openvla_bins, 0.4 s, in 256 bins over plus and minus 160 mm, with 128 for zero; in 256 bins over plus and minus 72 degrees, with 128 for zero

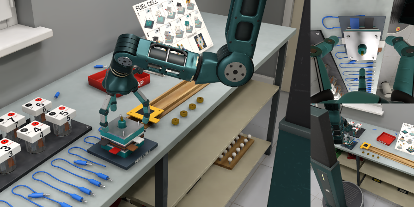R -96 40 1255, 0 88 47, 41 43 -80, 118, tips 0 -68 152, 58 34 153, -58 34 153. Base. Camera 744, 0 -88 -48

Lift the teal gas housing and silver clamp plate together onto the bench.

128 148 139 128 128 128 205 128 128 128 128 128 128 128 128 128 128 128 128
